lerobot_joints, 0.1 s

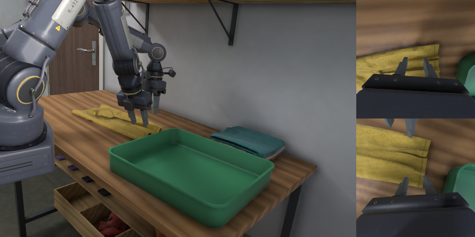R joints -24 37 -16 118 -37 11 19, 469 -120 66, 34 11 -93, 41 -91 4, 40. L joints -27 68 -4 54 -14 69 25, 577 -46 80, -4 -1 -100, -11 -99 1, 42. Torso joints 507. Base. Camera -84 -913 392, 65 70 -30, 75 -66 8
{"right_j1.pos": -23.7, "right_j2.pos": 36.6, "right_j3.pos": -16.5, "right_j4.pos": 118.0, "right_j5.pos": -36.7, "right_j6.pos": 11.0, "right_j7.pos": 18.6, "right_grip.pos": 36, "left_j1.pos": -26.8, "left_j2.pos": 68.3, "left_j3.pos": -3.7, "left_j4.pos": 53.9, "left_j5.pos": -14.4, "left_j6.pos": 69.1, "left_j7.pos": 25.5, "left_grip.pos": 38, "t1.pos": 507.0, "forward.pos": 0.0, "left.pos": 0.0, "turn_left.pos": 0.0}

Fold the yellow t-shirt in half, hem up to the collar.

{"right_j1.pos": -30.1, "right_j2.pos": 38.2, "right_j3.pos": -23.4, "right_j4.pos": 119.5, "right_j5.pos": -34.2, "right_j6.pos": 6.8, "right_j7.pos": 26.2, "right_grip.pos": 36, "left_j1.pos": -28.0, "left_j2.pos": 72.6, "left_j3.pos": -4.6, "left_j4.pos": 47.0, "left_j5.pos": -12.4, "left_j6.pos": 71.9, "left_j7.pos": 32.3, "left_grip.pos": 38, "t1.pos": 507.0, "forward.pos": -0.1, "left.pos": 0.0, "turn_left.pos": 0.0}
